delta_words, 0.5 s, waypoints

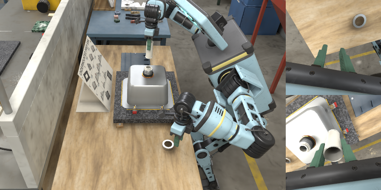R 65 778 1393, -1 100 1, 23 -1 97, 38. L 181 886 780, 0 100 0, 50 0 87, 31. Base. Camera 1076, 2 63 77, 100 -3 0

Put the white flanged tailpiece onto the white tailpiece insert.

R right 3 up 27 near 85 tipaway 0 close 37 L right 0 tipaway 0 B500500500
